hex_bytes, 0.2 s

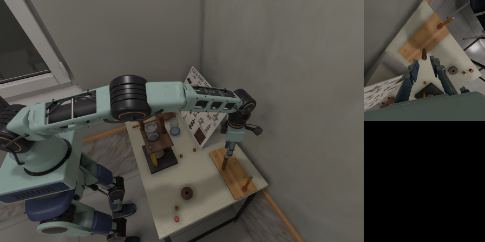R 177 682 436, 0 100 0, -11 0 -99, 38. Base. Camera 874, -3 74 67, 100 4 0

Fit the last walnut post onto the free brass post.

8067FF83A800800800BA4800800800
